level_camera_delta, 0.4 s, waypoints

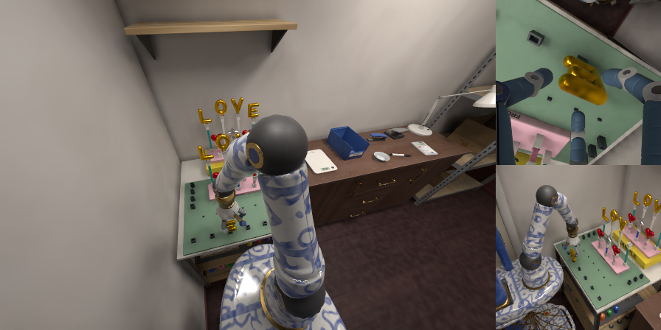R -79 688 337, 0 100 0, -97 0 -23, 62, tips 0 -40 146, 33 19 146, -34 19 146. Base. Head -14 45. Camera 814, 0 71 71, 100 0 0

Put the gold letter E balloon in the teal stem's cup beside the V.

R500561500500500500499t500501501i501500500m500501501 B500500500
